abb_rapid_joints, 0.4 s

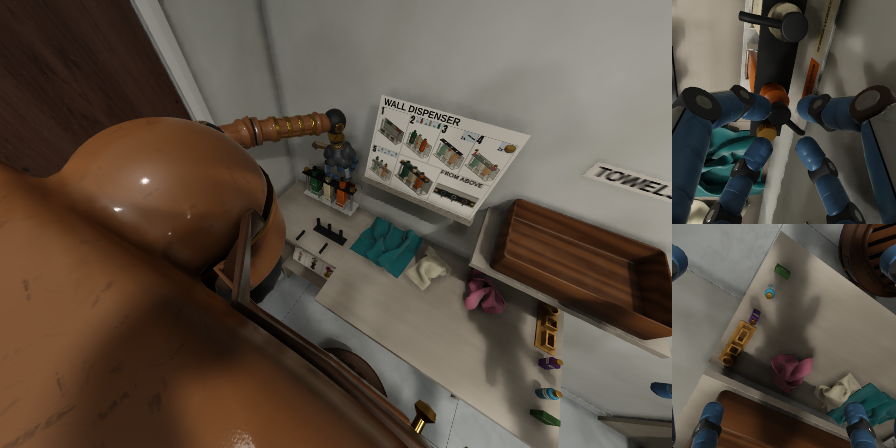R joints 83 74 -70 127 88 -115 -49, 487 -454 468, 0 0 -100, 0 100 0, 195, tips 0 -110 179, 109 0 179, 0 109 179, -109 0 179. L joints 79 80 -99 94 73 -71 -95, 670 600 257, 21 4 -98, 37 92 12, 39, tips 0 29 179, 29 0 179, 0 -29 179, -29 0 179. Torso joints 511. Base. Head 45 53. Camera 88 53 946, 42 42 -80, 71 -70 0
T_ROB_R: MoveAbsJ [82.9,73.7,-70.1,126.8,88.1,-115.3,-49.4], vmax, fine, tool0;
T_ROB_R: g_MoveTo 195.4;
T_ROB_R: Set_thumb [0.0,-109.6,178.9];
T_ROB_R: Set_index [109.4,-0.1,179.0];
T_ROB_R: Set_middle [0.1,109.4,179.0];
T_ROB_R: Set_ring [-109.4,-0.1,179.0];
T_ROB_L: MoveAbsJ [79.1,79.7,-99.0,93.8,73.1,-70.6,-94.9], vmax, fine, tool0;
T_ROB_L: g_MoveTo 39.4;
T_ROB_L: Set_thumb [0.0,29.5,179.0];
T_ROB_L: Set_index [29.4,0.3,178.8];
T_ROB_L: Set_middle [-0.3,-29.5,178.6];
T_ROB_L: Set_ring [-29.2,0.4,178.5];
Set_torso [510.7];
Set_base [0.0,0.0,0.0];
Set_head [45.2,53.3];

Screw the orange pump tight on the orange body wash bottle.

T_ROB_L: MoveAbsJ [79.4,75.6,-94.9,93.6,69.6,-74.9,-51.0], vmax, fine, tool0;
T_ROB_L: g_MoveTo 39.8;
T_ROB_L: Set_thumb [0.0,29.8,179.1];
T_ROB_L: Set_index [29.9,0.3,178.7];
T_ROB_L: Set_middle [-0.3,-29.4,178.4];
T_ROB_L: Set_ring [-29.2,0.4,178.4];
Set_base [-0.1,0.1,0.0];
